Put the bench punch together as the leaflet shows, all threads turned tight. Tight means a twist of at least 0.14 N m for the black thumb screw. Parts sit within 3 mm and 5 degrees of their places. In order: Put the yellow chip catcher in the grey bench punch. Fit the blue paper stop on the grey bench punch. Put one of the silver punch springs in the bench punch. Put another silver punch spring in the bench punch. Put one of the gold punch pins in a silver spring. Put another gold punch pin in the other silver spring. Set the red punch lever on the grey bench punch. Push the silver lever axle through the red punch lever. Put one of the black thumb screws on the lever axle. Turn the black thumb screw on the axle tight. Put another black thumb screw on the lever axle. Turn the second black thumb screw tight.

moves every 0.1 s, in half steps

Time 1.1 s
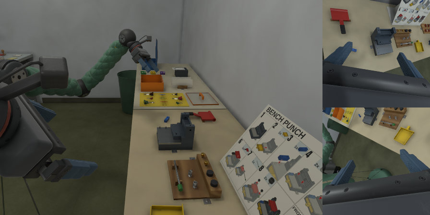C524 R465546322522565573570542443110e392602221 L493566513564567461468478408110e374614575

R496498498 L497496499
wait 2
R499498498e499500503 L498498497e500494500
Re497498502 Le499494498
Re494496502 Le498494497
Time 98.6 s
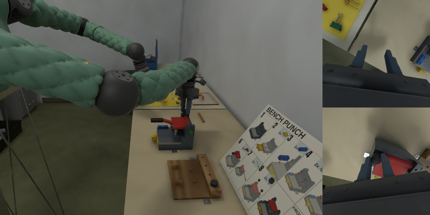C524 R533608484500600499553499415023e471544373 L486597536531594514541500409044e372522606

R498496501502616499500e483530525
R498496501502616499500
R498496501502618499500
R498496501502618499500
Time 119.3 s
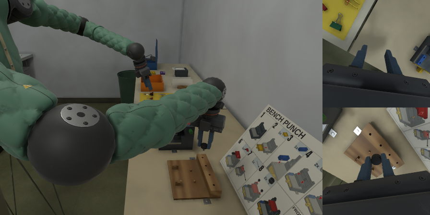C524 R543610417499600500591500459024e468541316 L486597536531594514541500409044e372521606

R481470570502462499500
R481470570500462500500
R482468571500462500500
R481468573500460500500
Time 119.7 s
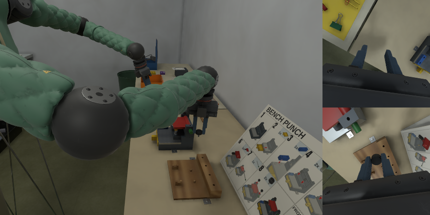C524 R540604432500600500599500485024e472538326 L486597536531594514541500409044e372521606

R481470573500460500500
R482474571500462500500
R482488564500466500500
R482502557502468499500
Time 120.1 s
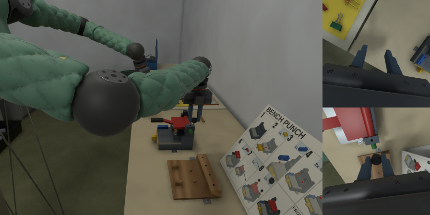C524 R537600447500600499599500513024e475535337 L486597536531594514541500409044e372521606

R488514539502474499500
R492518524502482499500
R495512511500490500500
hold
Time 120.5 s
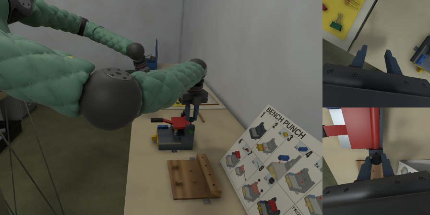C524 R535603454500600500596500527024e475535342 L486597536531594514541500409044e372522606

hold
hold
hold
R496498498
R497502499
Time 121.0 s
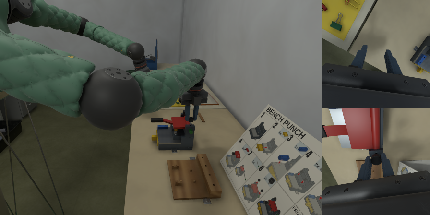C524 R535604454500600500596500527024e475535342 L486597536531594514541500409044e372521606

R497504499
R497506499
R498506497
R498506497
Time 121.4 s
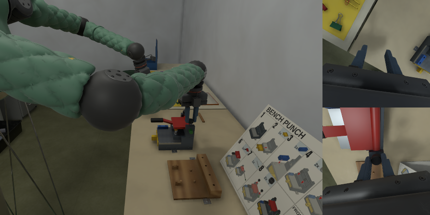C524 R535605454500600500596500527024e475536343 L486597536531594514541500409044e372521606

R499506498
R497506499
R498494497
hold
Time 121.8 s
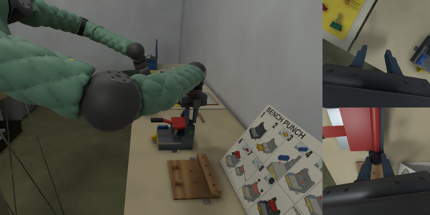C524 R535606454500600500596500527024e475537343 L486597536531594514541500409044e372522606

hold
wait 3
R497496499
R496494498
R498492497
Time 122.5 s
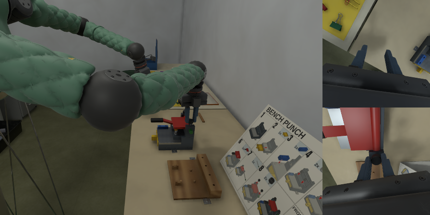C524 R535605454500600500596500527024e475536343 L486597536531594514541500409044e372521606

R499492498497500499500
R498496501
R498502501497500499500
R498506497
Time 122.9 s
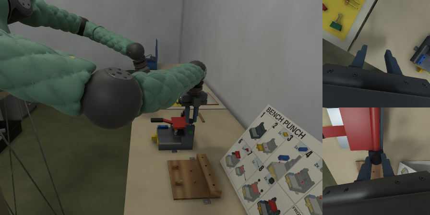C524 R535606454500600498596500527024e475536344 L486597536531594514541500409044e372521606

R496508498
R496508498
R498508497
R499506498
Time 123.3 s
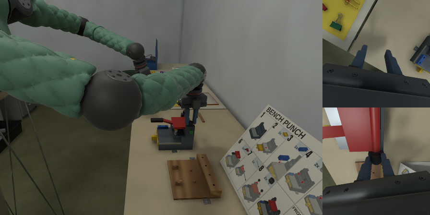C524 R535608454500600498596500527024e475537344 L486597536531594514541500409044e372522606

hold
R496496498
hold
hold
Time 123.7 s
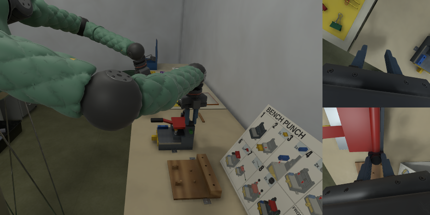C524 R535608454500600498596500527024e475537344 L486597536531594514541500409044e372522606

hold
hold
hold
R496498498500516500500
R496498498499536498500
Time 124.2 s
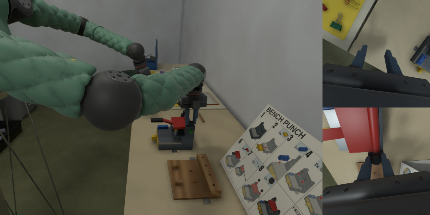C524 R535608454500600498598500520024e475537344 L486597536531594514541500409044e372521606

R496498498501564497500
R496498498501590497500
R496498498501606497500
R496498498501608497500
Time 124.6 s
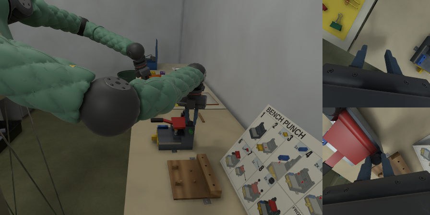C524 R535608454501600497590498457024e473540345 L486597536531594514541500409044e372521606

R496498498502608496500
R496498498501606497500e487536523
R496498498501608497500
R496498498501610497500
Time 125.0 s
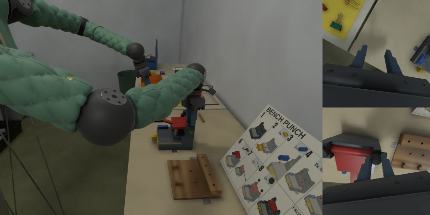C524 R535608454501600498536498407024e471547345 L486597536531594514541500409044e372521606

R494498499501610497500
R494498499501608497500
R496498501501608497500
R496498501501608497500
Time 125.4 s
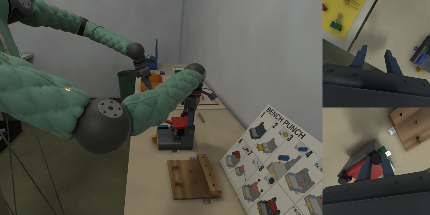C524 R535608454501600497460498408024e469553347 L486597536531594514541500409044e372521606

R496498501503608498500e482540531
R496498501503610498500
R496498501503608498500
R496498501501608497500
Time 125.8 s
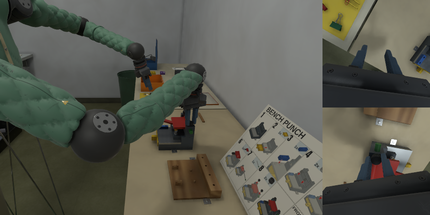C524 R535608454501600497408500462024e465560349 L486597536531594514541500409044e372521606

R496498501501608497500
R496498501503602498510
R497498499503564498508
R497498499502528499500
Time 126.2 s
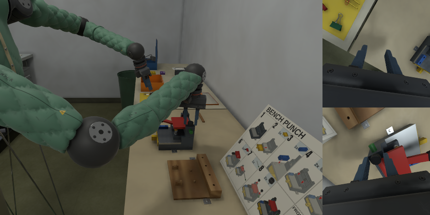C524 R535608454501600498402501518034e461566352 L486597536531594514541500409044e372522606

hold
R497498499500492500500
R497496499501454502500
R498496497499412503500e518470502
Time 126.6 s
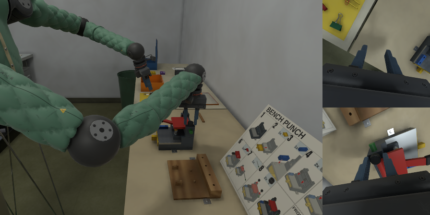C524 R535608454501600498400501498032e462565352 L486597536531594514541500409044e372522606

R499494496499388503500
R498496497499382503500
R499496498499384503500
R497496499499384503500
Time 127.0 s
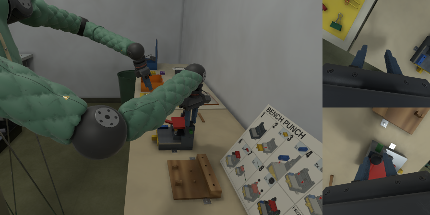C524 R535608454501600497435498424032e466557348 L486597536531594514541500409044e372522606

R499496498499384503500
R498496497499386503500e514470507
R498496497499386503500
R497496499499384503500
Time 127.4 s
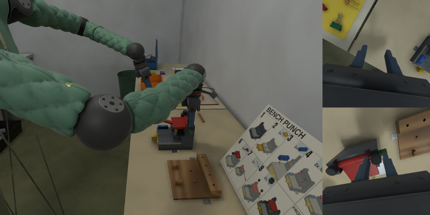C524 R535608454501600497513497401032e470550346 L486597536531594514541500409044e372522606

R497496499499384503500
R497496499499386503500
R499496498501384504500
R498494497499384503500
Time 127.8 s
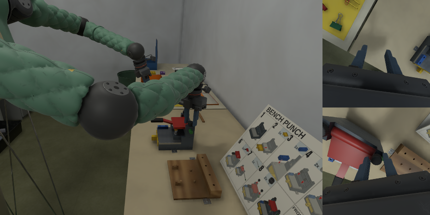C524 R535608454500600497582498443032e473543345 L486597536531594514541500409044e372522606

R496496498499386503500e507482514
R496496498499386503500
R497496499501384504500
R499496498499384503500
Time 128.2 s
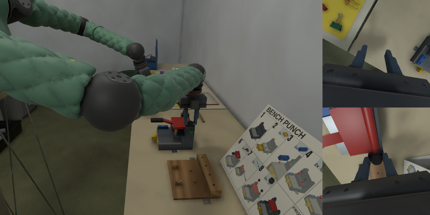C524 R535608454500600498598500522032e474537344 L486597536531594514541500409044e372521606

R499496498499386503500
R498496497499384503500
R498496497499386503500
R499496498499386503500
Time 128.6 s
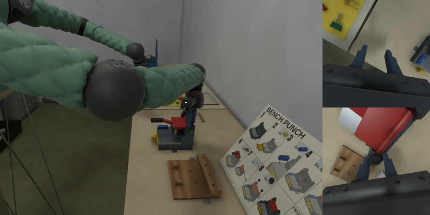C524 R535608454501600498549502587032e476532344 L486597536531594514541500409044e372521606

R497498499499382503500
R496496498499386503500e503494519
R498496497499384503500
R498496497499384503500
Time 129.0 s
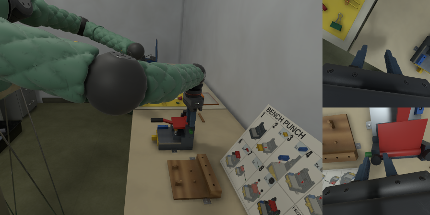C524 R535608454501600498468502595032e477528344 L486597536531594514541500409044e372521606

R499496498499384503500
R497496499499392503500
R497496499498432501500
R497496499500474500500
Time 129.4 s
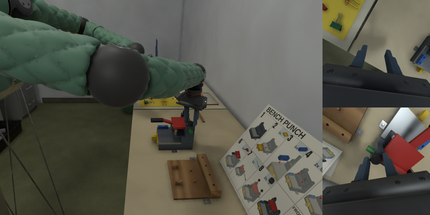C524 R535608454501600498419502559032e478525345 L486597536531594514541500409044e372521606

R496498498500496500500
R498498497500500500488
hold
hold
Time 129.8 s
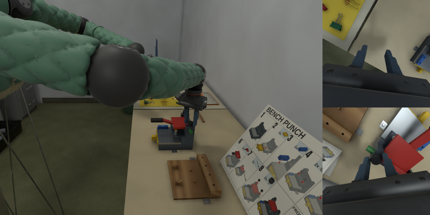C524 R535608454501600498419502558024e478525345 L486597536531594514541500409044e372521606

hold
hold
hold
R496496498501546497500
R496496498501592497500
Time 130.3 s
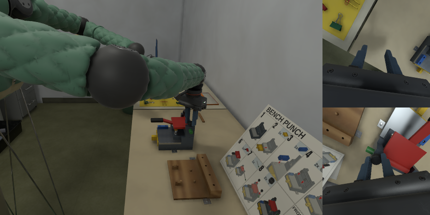C524 R535608454501600498433502575024e478525345 L486597536531594514541500409044e372521606

R496496498501612497500
R496496498501616497500
R497496499501618497500e492532517
R497496499501616497500
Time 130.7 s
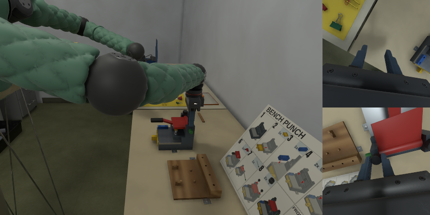C524 R535608454500600497509503600024e477529344 L486597536531594514541500409044e372521606

R497496499502618496500
R497496499502616496500
R497496499501616497500
R497496499501616497500
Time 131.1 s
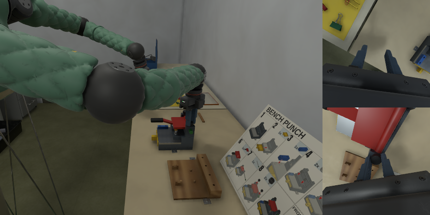C524 R535608454500600497580502560024e476533344 L486597536531594514541500409044e372521606

R497496499502616496500
R497496499502616496500e489534517
R497496499502618496500
R497496499502618496500
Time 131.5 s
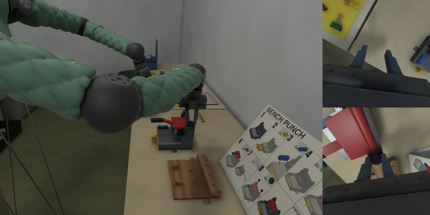C524 R535608454500600497598499481024e474538345 L486597536531594514541500409044e372521606

R497496499502618496500
R497496499501616494500
R497496499499616496500
R497496499501616497500e485536522
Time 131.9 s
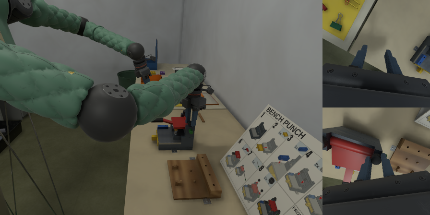C524 R535608454500600497552498414024e472544345 L486597536531594514541500409044e372521606

R497496499502616496500
R497496499502614496500
R497496499501616497500
R497496499501614497500e484538530
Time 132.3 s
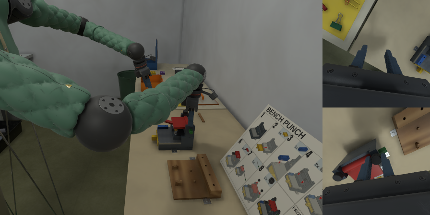C524 R535608454500600497472498404024e469551346 L486597536531594514541500409044e372521606

R497496499502616496500
R497496499502616496500
R497496499501616497500
R497496499501616497500
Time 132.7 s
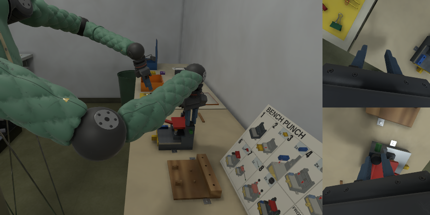C524 R535608454500600497410499456024e466559349 L486597536531594514541500409044e372521606

R497496499502616496500
R497496499502608496510
R497496499503570498508
R497496499502528499500
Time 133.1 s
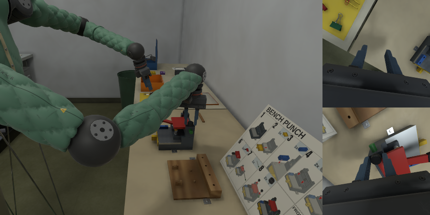C524 R535608454501600498401501516033e462565352 L486597536531594514541500409044e372522606

hold
R499496498500494500500
R499496498500454500500e508486509
R498496497499412503500
